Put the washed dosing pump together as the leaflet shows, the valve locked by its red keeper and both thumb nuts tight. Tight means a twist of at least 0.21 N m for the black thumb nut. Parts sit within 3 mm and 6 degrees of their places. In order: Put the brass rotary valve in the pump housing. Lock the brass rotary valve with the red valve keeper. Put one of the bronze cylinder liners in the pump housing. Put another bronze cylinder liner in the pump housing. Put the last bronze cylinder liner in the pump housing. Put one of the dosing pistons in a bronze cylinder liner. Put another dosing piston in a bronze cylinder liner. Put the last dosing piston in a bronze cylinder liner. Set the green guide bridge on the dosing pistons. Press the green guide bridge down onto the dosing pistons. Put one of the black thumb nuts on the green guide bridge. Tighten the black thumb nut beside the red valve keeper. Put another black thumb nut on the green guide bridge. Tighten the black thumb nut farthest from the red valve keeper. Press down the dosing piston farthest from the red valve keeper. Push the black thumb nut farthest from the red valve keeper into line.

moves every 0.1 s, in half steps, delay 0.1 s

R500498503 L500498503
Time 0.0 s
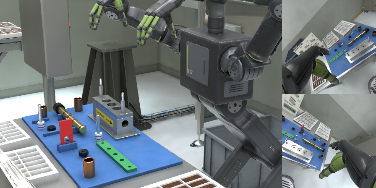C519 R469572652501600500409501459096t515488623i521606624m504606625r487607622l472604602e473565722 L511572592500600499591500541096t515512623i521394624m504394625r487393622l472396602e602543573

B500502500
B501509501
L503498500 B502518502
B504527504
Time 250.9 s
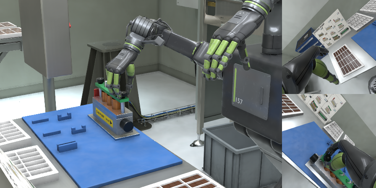C519 R482617598500600500426499432025t515525625i524565626m506566625r490540566l478539560e512586688 L547572502500600499588500548096t515512623i521394624m504394625r487393622l472396602e640543490

Rt500509499i499495499m500498499
Rt502524493i498489496m500492496r500501498l501501498
Rt504537486i497482494m499487493r500500497
Rt504534487l501501497
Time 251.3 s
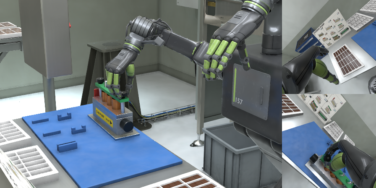C519 R481618598500600500426500432023t515526625i524563626m506564625r490540565l479539559e512586688 L547572502500600499588500548096t515512623i521394624m504394625r487393622l472396602e640543490

Rt504530489i497484494m500487494r500500497
Rt504529490m500488495r500500497l500500498
Rt505532487i496482493m500486494l500500498
Rt504527491i497485495m499489496r500500497l500500498
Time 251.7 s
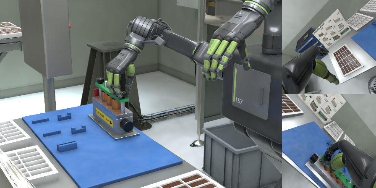C519 R482618598500600500427499432021t514527624i525563626m506563625r490540561l479540556e512586688 L547572502500600499588500548096t515512623i521394624m504394625r487393622l472396602e640543490

Rl500501498
Rm500489495r500501497l500501498
R500498500500502500500t505528490l500501498
R500496500500512500500
R500496500500522500500r500501498l500501498e499480490
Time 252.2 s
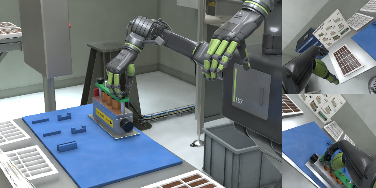C519 R482618598500600499426499433021t514527624i525563626m506563625r490541558l478541553e512586688 L547572502500600499588500548096t515512623i521394624m504394625r487393622l472396602e640543490

R500496500501528502500t505531488i496483494m499487494
R500496500501530502500t506535486i496481493m499485493
R500496500500528500500t507538484i496480492m499483492r499502499
R499496502500528500500
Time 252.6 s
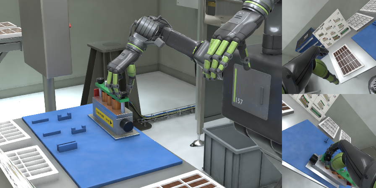C519 R482618598499600500415499447021t514527624i525562626m506564625r490541556l478542551e511582685 L547572502500600499588500548096t515512623i521394624m504394625r487393622l472396602e640543490

R499496502501528502500t508538483
R499496502501530502500
R499496502500530500500
R499496502500528500500
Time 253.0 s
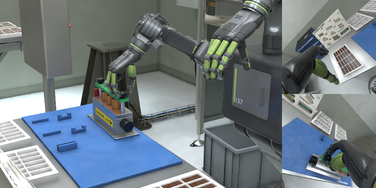C519 R482618597500600500406500466020t513528624i526561625m506564625r490543556l478542551e509579682 L547572502500600499588500548096t515512623i521394624m504394625r487393622l472396602e640543490

R499496504500528500500t510537483m499482491
R499496504501530502500
R499496504501530502500
R499496504500528500500
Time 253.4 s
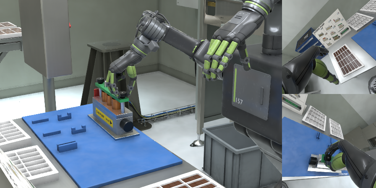C519 R482618597500600500401500486020t512528624i526561625m506565625r490543556l478542551e508575677 L547572502500600499588500548096t515512623i521394624m504394625r487393622l472396602e640543490

R499496504500528500500t512537483m499481491
R499496504500530500500
R497496505500530500500e497478474
R497496505500530500500t513536484i494481492
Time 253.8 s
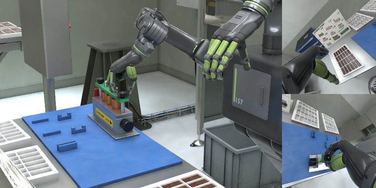C519 R482618597500600500400500507019t512529624i526561625m505564625r490543556l478542551e506572672 L547572502500600499588500548096t515512623i521394624m504394625r487393622l472396602e640543490

R499496504501530502500
R499496504500530500500t514537484
R500496506500530500500
R500496506500530500500e502474472
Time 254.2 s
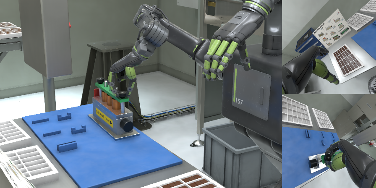C519 R482618597500600500404500527019t511529624i525560625m505564625r490543556l478542551e505569667 L547572502500600499588500548096t515512623i521394624m504394625r487393622l472396602e640543491

R500496506502530499500t515537483e509464473
R500496506500530500500e511464472
R500496508500532500500e511466474
R500496508500532500500t517538482e507474473
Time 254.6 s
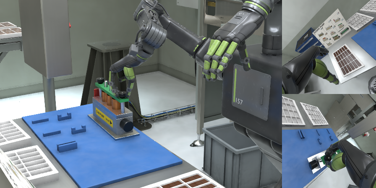C519 R481618597500600500411500546019t511528624i525560625m505564625r490543556l478542551e506563661 L547572502500600499588500548096t515512623i521394624m504394625r487393622l472396602e640543490

R502496508502530499500
R502496508500530500500
R502496508500524500500
R502496508502518499500
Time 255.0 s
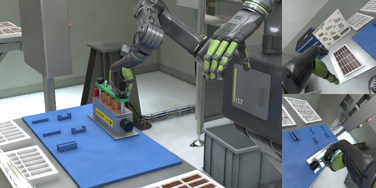C519 R481618597500600500422500563019t510528624i525559625m505565625r490543556l478542551e506559656 L547572502500600499588500548096t515512623i521394624m504394625r487393622l472396602e640543490

R503496510502514499500t519538482i495482492
R503496510500514500500
R502496508500514500500e505490490
R502496508502514499500e507486490
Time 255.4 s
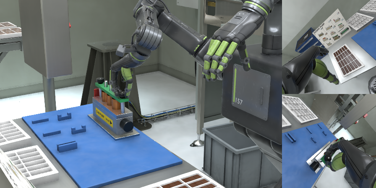C519 R481618597500600500428500570019t510528624i525559625m505565625r490543556l478542551e506558654 L547572502500600499588500548096t515512623i521394624m504394625r487393622l472396602e640543490

R505496509502512499500e505488490
R505496509500512500500e506488492
R505496511501514498500t512535483m500480490e505490490
R512494507499512498500t491512494i498488494m501485493e504492491
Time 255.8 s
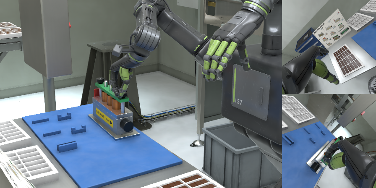C519 R480618597499600500434499575000t529549617i523555624m505562624r490543556l478542551e507556652 L547572501500600500588500548096t515512623i521394624m504394625r487393622l472396602e640543491

R515494500499510498500t490512495i498485494m500486494
R513496494501510498500i498485494
Ri498484494
Rt491512494i498482493m500486493
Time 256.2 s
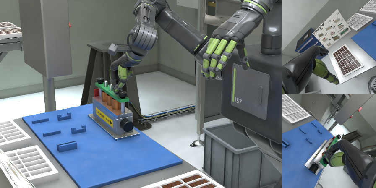C519 R480617599499600500440499580000t529554615i521555624m505556623r490543556l478542551e508555651 L547572503500600499588500548096t515512623i521394624m504394625r487393622l472396602e640543491

R513498494499500498500
Rt491511494
R506496498500500500500t492503498i503487495m498490496r500501498l500501498
Rt491496502i504492498m498494498
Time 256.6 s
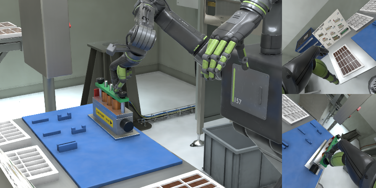C519 R480617599499600500442499581000t526555616i517554624m507555623r490543556l478542551e508555651 L546572503500600499588500548096t515512623i521394624m504394625r487393622l472396602e640543490

Rt490489504i504497500m499499500r500501498
Rt488483506i503500501m500502501r500501499
Rm501501500r500499502l501499502
R502500499500500500500t490496502i500494498m500495498r500498504l501498504
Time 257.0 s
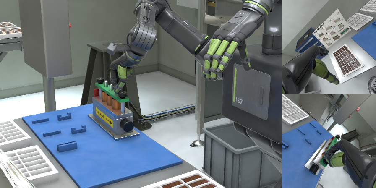C519 R480617599498600501442499581000t527549618i522556626m506557625r490544554l478543549e508555651 L547572502500600499588500548096t515512623i521394624m504394625r487393622l472396602e640543490

R504500501t493509496i498487494m500489494
Rt496519489i496482491m499485491r500500502l501499501
Rm499487493r500501499l500500499
Rt497514493i500484493m500491495
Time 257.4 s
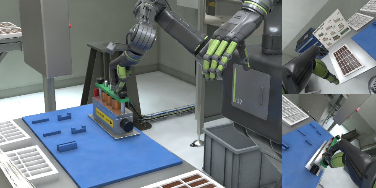C519 R479617599497600501442498581000t522549618i519555625m506553623r490542558l478541553e508555651 L547572502500600499588500548096t515512623i521394624m504394625r487393622l472396602e640543490

Rt498511496i504485494m501494497
Rt499511494i504486494m501494497
Ri502485494m500493497
Rt498508494i500487494m500495497r500500501l500500501
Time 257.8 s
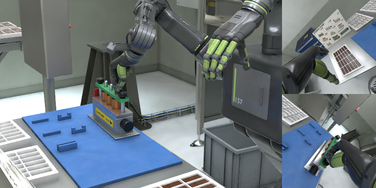C519 R479616600497600501442498581000t521550618i520556626m505552622r490543557l478541551e508555651 L547572502500600499588500548096t515512623i521394624m504394625r487393622l472396602e640543490

Rt496491501i501499499m500506501r500499504l501500501
Rt495471505i502517502m500520503l501498505
Rt495465505i502521502m500522503r500499505l501498507
Rt495465506i502522502m501521503
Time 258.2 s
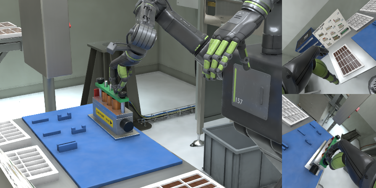C519 R479616599497600501442498581006t519542618i522564626m506563624r490542560l479540554e508555651 L547572502500600499588500548096t515512623i521394624m504394625r487393622l472396602e640543490

Rt496468505i501511500
Rt495472504i501504499m500508501r500500502l500500502
Rt496474503m500507501r500500502
Rt499497501i500500499m500507501
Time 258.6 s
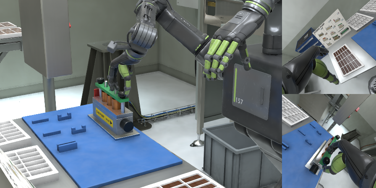C519 R480616599497600500442498581055t514507624i524579627m506574624r490541564l478539559e508554651 L548572502500600499588500548096t515512623i521394624m504394625r487393622l472396602e640543490

Rt501509500m500508501r500499501
Rt502512500r500499501
Rt501508500m500508502
Rt501504500i500499499m500509502r500499501
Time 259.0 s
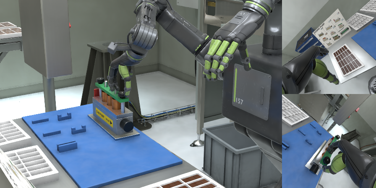C519 R480616598497600501442498581050t515512624i524579626m506575624r490541565l478539560e508554650 L547572502500600499588500548096t515512623i521394624m504394625r487393622l472396602e640543490

Rm500510502r500500501
hold
Rm499510502
Rm499511502
hold
Rm500512502
hold
Rm500513502
hold
hold
Rm500514502
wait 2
R502508508501482496500m499514502
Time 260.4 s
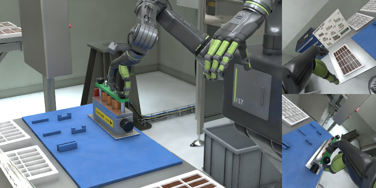C519 R480616598497600501442498581048t515515624i523578625m506577625r490540566l478539560e508554650 L548572502500600499588500548096t515512623i521394624m504394625r487393622l472396602e640543491

R504510507501462496500m499515502
R502512506501444496500
R500512506500432494500m500513502
R503508503501426496500m500505500e509526568
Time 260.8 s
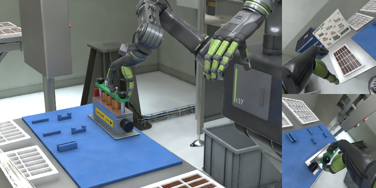C519 R481617598499600502419498559054t515515624i523578625m506589627r490540566l478539560e508556656 L547572502500600499588500548096t515512623i521394624m504394625r487393622l472396602e640543491

R506502500501426498500m501491499e511530568
R506502498501426498500m501488498
R503502497499426498500
R504502499501426498500m500495499e515548566
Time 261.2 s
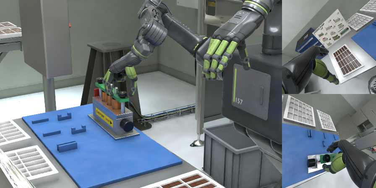C519 R481618598500600502400500507050t515515624i523578625m507582626r490540566l478539560e510564670 L547572502500600499588500548096t515512623i521394624m504394625r487393622l472396602e640543491

R504502499501426498500
R504502499501426496500
R504504499501428496500
R504502499500442500500
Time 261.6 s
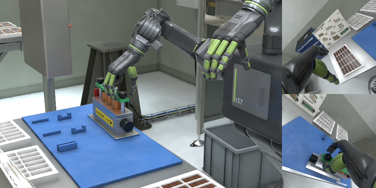C519 R482619598500600502412501453049t515515624i523578625m507579625r490540566l478539560e513575683 L547572502500600499588500548096t515512623i521394624m504394625r487393622l472396602e640543490

R501500498500460500500
R501500498500480500500
R502498499500494500500
hold
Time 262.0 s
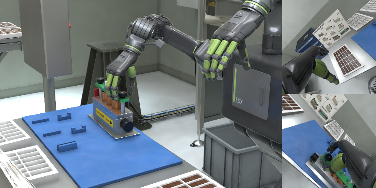C519 R482619598499600502427501432049t515515624i523578625m507579625r490540566l478539560e514581688 L547572502500600499588500548096t515512623i521394624m504394625r487393622l472396602e640543490

hold
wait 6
R498496494
R493496491e498488494
R493494490498500499500
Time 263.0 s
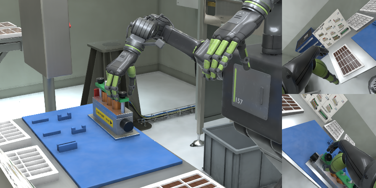C519 R482619598500600502427501432049t515515624i523578625m507579625r490540566l478539560e514581687 L547572502500600499588500548096t515512623i521394624m504394625r487393622l472396602e640543490

R493494491
R493494491
R493494490498502501500
R496494487
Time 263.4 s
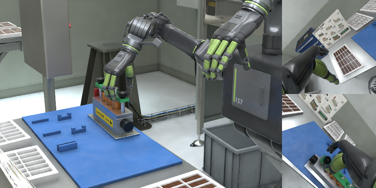C519 R480618596500600501427501432049t515515624i523578625m507579625r490540566l478539560e513579686 L547572502500600499588500548096t515512623i521394624m504394625r487393622l472396602e640543490

R500496485t500503500
R502498485t501505500
R502498485t502508500
R502498485t504510500
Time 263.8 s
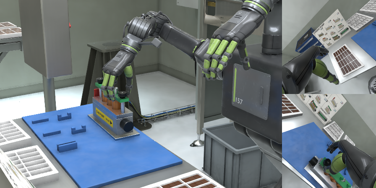C519 R479618594500600500426500433055t512509624i523578625m507579625r490540566l478539560e512577684 L547572503500600499588500548096t515512623i521394624m504394625r487393622l472396602e640543490

R499498484t505512500
R496498485t503512500
R494498487500500500500t502513499
R492500488t500512499
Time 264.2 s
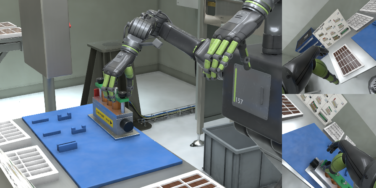C519 R480618591500600500426500433052t517511625i523578625m507579625r490540566l478539560e511576682 L548572502500600499588500548096t515512623i521394624m504394625r487393622l472396602e640543490

R493500490
R491500492t497504500
R492498494t498499500
R493498496t498494500
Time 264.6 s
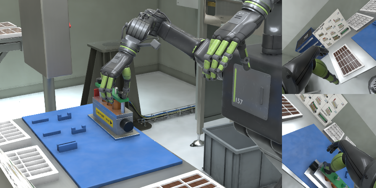C519 R478618588500600500426500433041t517523624i523578625m507579625r490540566l478539560e510575680 L547572502500600499588500548096t515512623i521394624m504394625r487393622l472396602e640543490

R493498496t498493500
R493498496t498493500
R491498498t497494500
R490500501
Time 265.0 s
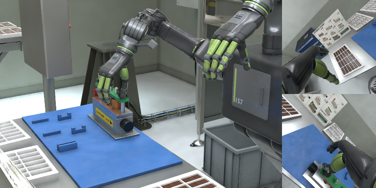C519 R476618587500600500426500433046t517517624i523578625m507579625r490540566l478539560e509574678 L547572502500600499588500548096t515512623i521394624m504394625r487393622l472396602e640543490

R490500503t497496501
R491500505
R491500507
R492500509t496498500
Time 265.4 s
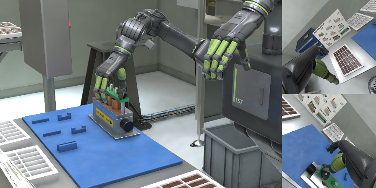C519 R474618587500600500426500433049t517515625i523578625m507579625r490540566l478539560e508574678 L547572502500600499588500548096t515512623i521394624m504394625r487393622l472396602e640543490

R493500510t495498500
R493500512t494497499
R496500514t493497499e506500507
R498500513
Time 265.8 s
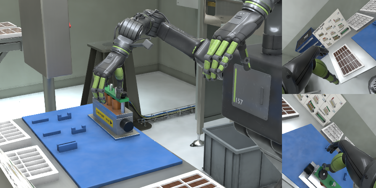C519 R472618588500600500426500433047t515517625i523578625m507579625r490540566l478539560e509575678 L547572502500600499588500548096t515512623i521394624m504394625r487393622l472396602e640543490

R499500513t496494500
R502500514t497493500
R504500515
R508500512t501493500
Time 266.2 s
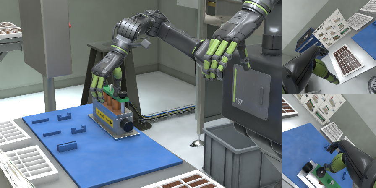C519 R471618591500600500426500433046t511518624i523578625m507579625r490540566l478539560e510576680 L547572502500600499588500548096t515512623i521394624m504394625r487393622l472396602e640543491

R510500512t502492500
R512500511
R514500513t503489501
R514500513t503487501
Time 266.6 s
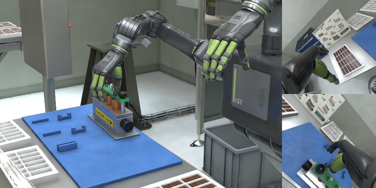C519 R471618593500600500426500433043t512521623i523578625m507579625r490540566l478539560e510577682 L547572502500600499588500548096t515512623i521394624m504394625r487393622l472396602e640543491

R516500512t504484501
R520502511t504481501
R522502510t505479501
R523502508t507478501
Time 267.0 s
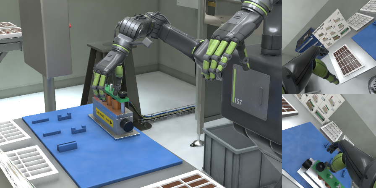C519 R472618594500600500426500433040t511523623i523578625m507579625r490540566l478539560e511578684 L547572502500600499588500548096t515512623i521394624m504394625r487393622l472396602e640543491

R524502505t508478501
R526502503t509475501
R528502502t510472501
R531502499t512469501
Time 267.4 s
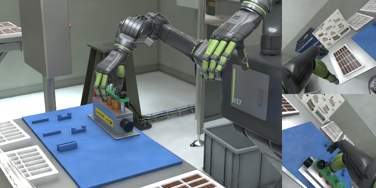C519 R474618595500600500426500432039t510525623i523578625m507579625r490540566l478539560e512579685 L546572502501600499588500548096t515512623i521394624m504394625r487393622l472396602e640543491

R533502499t514467500
R537504504t516466499
R540504507t517467498
R539504512t518467497
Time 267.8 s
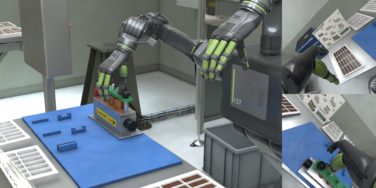C519 R476617595499600500427499432043t510521624i523578625m507579625r490540566l478539560e513579685 L547572502500600499588500548096t515512623i521394624m504394625r487393622l472396602e641543491

R534504511t518468497
R527504509
R520504505
Rt513475496
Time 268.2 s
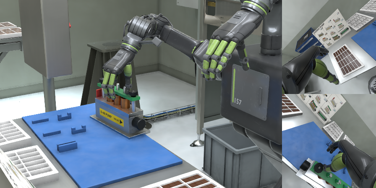C519 R479617597500600500427500432050t515514625i523578625m507579625r490540566l478539560e514580687 L547572502500600499588500548096t515512623i521394624m504394625r487393622l472396602e641543491

Rt512478496
Rt511480496
Rt511482497
Rt512484497
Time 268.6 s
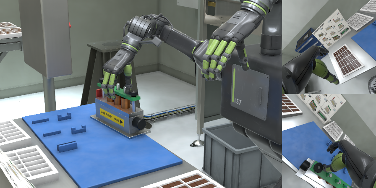C519 R479618597500600500427500432049t516515624i523578625m507579625r490540566l478539560e514580687 L547572502500600499588500548096t515512623i521394624m504394625r487393622l472396602e641543491

Rt509486498
R514504498t509487498
Rt507487498
Rt503487499
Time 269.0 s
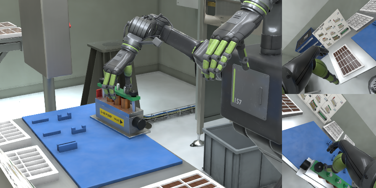C519 R480618597500600500427500432048t515516623i523578625m507579625r490540566l478539560e514580687 L547572502500600499588500548096t515512623i521394624m504394625r487393622l472396602e640543491

Rt504487499
Rt500488500
Rt504488500
R513502502t503488500
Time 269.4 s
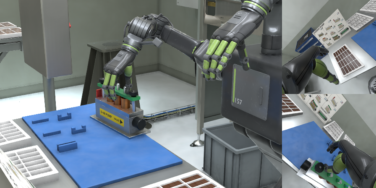C519 R480618597500600500426500432048t513516622i523578625m507579625r490540566l478539560e514580687 L547572502500600499588500548096t515512623i521394624m504394625r487393622l472396602e640543491

R518502505t501488499
R525500507t505488500
R534500509t503486500
R539500512t507484501
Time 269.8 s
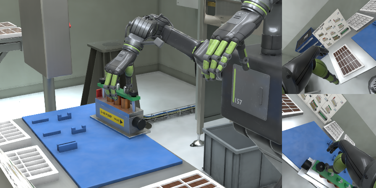C519 R481618597500600500426500432043t510520621i523578625m507579625r490540566l478539560e514581688 L547572502500600499588500548096t515512623i521394624m504394625r487393622l472396602e640543491

R543500513t507481501
R546500514t507478502e512500511
R548502513502502499500t510475503
R545504510t513477503
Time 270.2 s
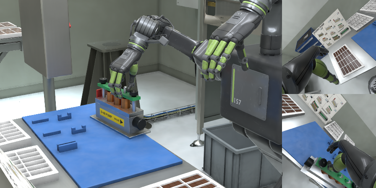C519 R486617599500600500427500432036t505527618i523578625m507579625r490540566l478539560e516582690 L546572502501600499588500548096t515512623i521394624m504394625r487393622l472396602e641543491

R522500504t504499502
R506500500t500508502
Rt498510502
Rt499507501
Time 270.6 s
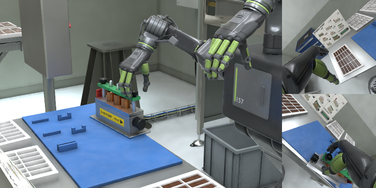C519 R493618601500600500426500433055t516509623i523578625m507579625r490540566l478539560e517583692 L548572502500600499588500548096t515512623i521394624m504394625r487393622l472396602e640543490

R502498499
hold
hold
hold
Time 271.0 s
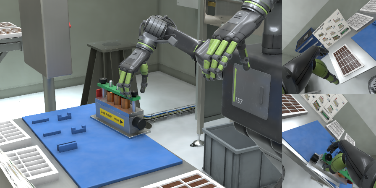C519 R492618601500600500426500433048t515515624i523578625m507579625r490540566l478539560e517583692 L547572502500600499588500548096t515512623i521394624m504394625r487393622l472396602e640543490

R502498499
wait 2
R499498498t500504500i500496500m500495500
R498498499i500495500
R496498499t500504500m500495500
R496498499t500503500i500496500m500495500
